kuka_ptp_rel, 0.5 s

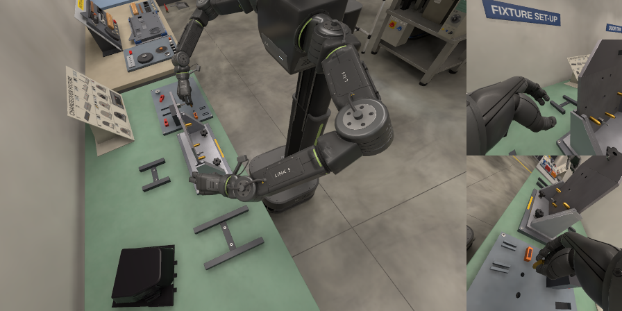R joints 64 62 -94 97 105 -35 -52, 473 -226 964, 3 1 -100, 34 94 2, 2, tips 11 32 104, 21 48 106, 4 45 104, -8 33 51, -18 33 46. L joints 94 72 -126 90 17 28 103, 538 303 1096, 11 -69 -71, -93 19 -33, 30, tips 12 -18 104, 20 -61 106, 5 -61 106, -8 -34 55, -18 -33 50. Torso joints 889. Base. Camera 518 687 1701, -13 -56 -82, -92 37 -11

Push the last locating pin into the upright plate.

R: PTP_REL {A1 -8.56, A2 -0.91, A3 7.61, A4 17.96, A5 -59.30, A6 9.21, A7 51.59}
R: GRIP(0.0)
R: SET_thumb({thumb_x 0.0, thumb_y 2.6, thumb_z -1.8})
R: SET_index({index_x -0.5, index_y -1.7, index_z -1.3})
R: SET_ring({ring_x 0.1, ring_y 0.9, ring_z -1.7})
R: SET_little({little_x -0.1, little_y 1.0, little_z -0.8})
L: PTP_REL {A1 0.06, A2 -0.03, A3 -0.03, A4 0.00, A5 -0.04, A6 -0.03, A7 0.08}
